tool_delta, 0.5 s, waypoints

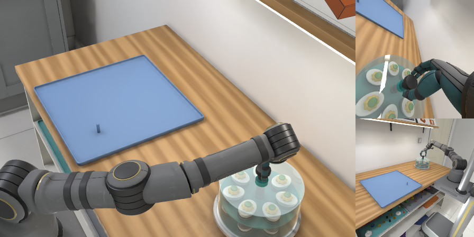R 212 850 831, 0 100 0, 13 0 99, 42, tips 13 12 104, 20 66 105, 5 67 105. Base. Camera 1021, 0 64 77, 100 0 0

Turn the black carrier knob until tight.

R500500500500500511488t500506500i500495500m500493500 B500500500
